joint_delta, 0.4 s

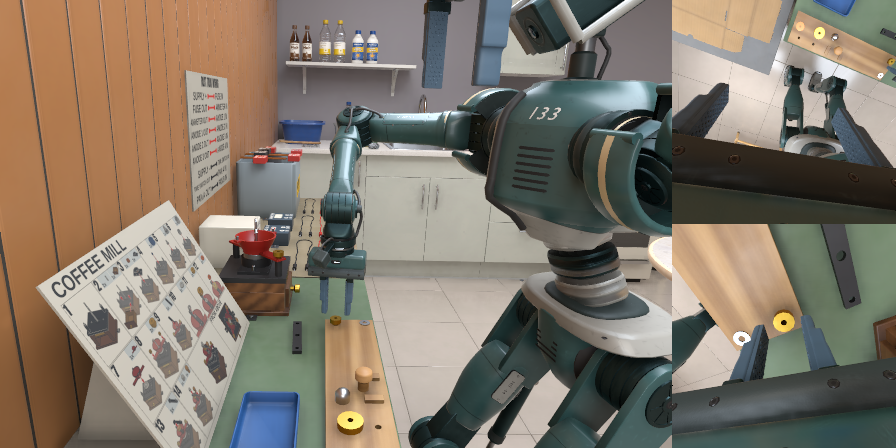R joints 91 39 -120 113 -101 63 5, 382 -157 812, 0 0 -100, 95 -31 0, 36. L joints 145 53 -104 100 -51 113 -128, 350 261 1249, 0 0 -100, 0 -100 0, 110. Torso joints 388. Base. Camera 533 688 1224, -16 -95 -26, -99 16 3

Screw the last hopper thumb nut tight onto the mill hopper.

R477492494483480486512500
